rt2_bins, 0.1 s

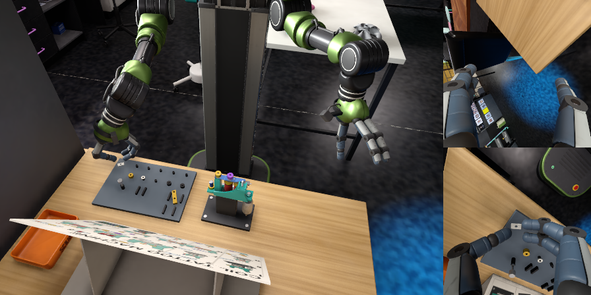R 443 -247 878, 3 -3 -100, -62 78 -5, 15, tips 0 -17 130, 12 16 131, -12 15 131. L 413 403 1009, 61 33 -72, -63 -34 -70, 126, tips 0 75 145, 12 -74 147, -12 -74 147. Base. Camera 952 165 1533, -68 -13 -72, -20 98 1

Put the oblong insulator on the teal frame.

0 128 128 123 128 128 128 224 128 128 128 128 128 128 128 128 128 128 128 128 128 128 128 0 128 128 128 128 128 128 128 128 128 128 128 128
